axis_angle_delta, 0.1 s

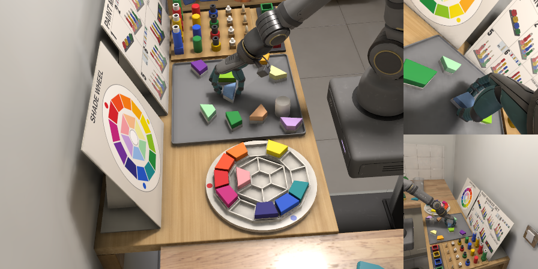R 448 -30 27, 0 0 -100, 97 -23 0, 37, tips 13 15 105, 17 64 106, 4 64 105. Base. Camera 468 880 865, 5 -67 -74, -100 2 -8

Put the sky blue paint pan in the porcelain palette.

position: 0.0 0.0 0.0; gripper: 2.6; thumb: 0.0 0.6 0.0; index: 0.0 -0.6 0.0; middle: 0.0 -0.5 0.0
base: 0.0 0.0 0.0
